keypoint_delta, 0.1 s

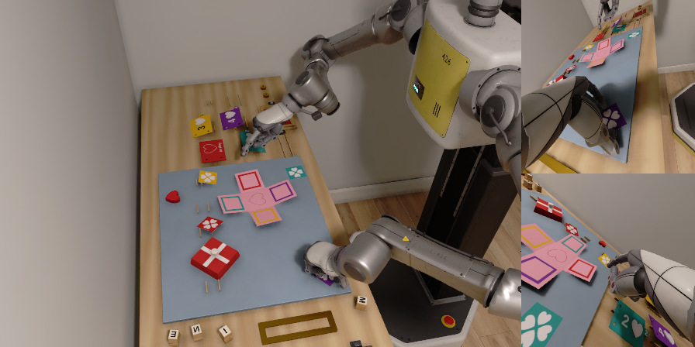R 7 876 1055, -18 98 -6, -93 -19 -31, 0, tips 27 85 102, 31 119 131, 6 44 70, -11 41 63. L 158 932 652, 11 99 10, 72 -1 -70, 29, tips 14 -17 120, 17 -78 121, 6 -47 78, -11 -43 70. Base. Camera 942, 0 68 73, 100 0 0

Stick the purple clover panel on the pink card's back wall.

R499500499501500501501500501t500500501i500500500m500500499r500500501 L500509500489500514514500489t501481500i501511498m500500497r500500497 B500500500
